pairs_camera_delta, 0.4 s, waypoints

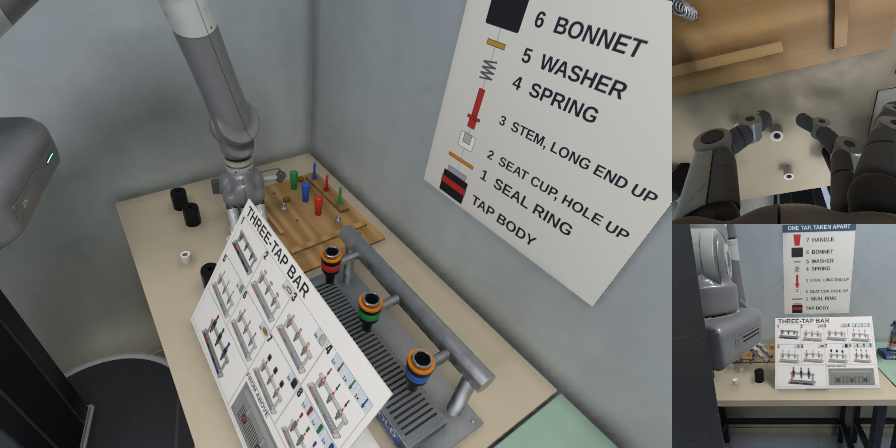R -218 16 975, -4 79 61, 32 59 -74, 33, tips 0 -29 175, 30 124 158, 0 27 178, -30 125 157. Camera 703, 6 -76 -65

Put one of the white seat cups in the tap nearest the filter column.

position x=-27 y=-16 z=-17 rotation rx=+1.7 ry=-20.5 rz=-17.7 grip=+1 thumb thumb_x=+0 thumb_y=-1 thumb_z=+0 index index_x=+0 index_y=+1 index_z=-1 middle middle_x=+0 middle_y=+0 middle_z=+0 ring ring_x=+0 ring_y=+0 ring_z=+0
